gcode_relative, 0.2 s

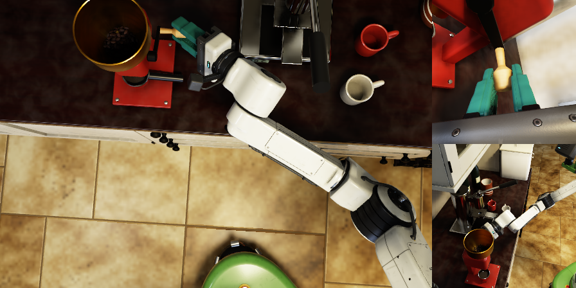R 425 799 1028, -12 95 -29, 33 31 89, 24. Camera 280 518 1891, 5 6 -100, 75 -66 0

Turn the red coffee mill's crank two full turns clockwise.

G91 G1 X-13.4 Y-13.6 Z-16.0 A0.0 B0.0 C0.0 S0.0
